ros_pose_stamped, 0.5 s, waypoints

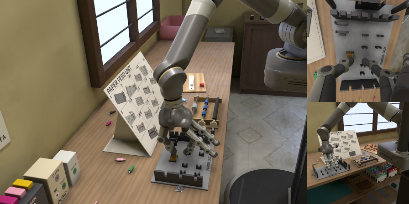R 406 469 52, -10 -1 -100, -99 -10 10, 23, tips 0 -24 176, 30 124 157, 0 22 178, -30 122 160. Base. Camera 146 1275 686, 35 -81 -46, -93 -37 -6
pose: {position: {x: 0.4063, y: 0.4694, z: 0.0522}, orientation: {x: 0.741, y: -0.670, z: -0.032, w: 0.036}}
gripper: {position: 0.0226}
thumb: {thumb_x: 0.0000, thumb_y: -0.0241, thumb_z: 0.1757}
index: {index_x: 0.0303, index_y: 0.1243, index_z: 0.1570}
middle: {middle_x: 0.0000, middle_y: 0.0218, middle_z: 0.1778}
ring: {ring_x: -0.0303, ring_y: 0.1219, ring_z: 0.1595}
base: {forward: 0.0000, left: 0.0000, turn_left: 0.000}

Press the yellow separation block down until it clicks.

pose: {position: {x: 0.4055, y: 0.4695, z: 0.0286}, orientation: {x: 0.741, y: -0.670, z: -0.033, w: 0.037}}
gripper: {position: 0.0236}
thumb: {thumb_x: 0.0000, thumb_y: -0.0246, thumb_z: 0.1756}
index: {index_x: 0.0303, index_y: 0.1238, index_z: 0.1577}
middle: {middle_x: 0.0000, middle_y: 0.0216, middle_z: 0.1777}
ring: {ring_x: -0.0303, ring_y: 0.1248, ring_z: 0.1566}
base: {forward: 0.0001, left: 0.0000, turn_left: -0.001}
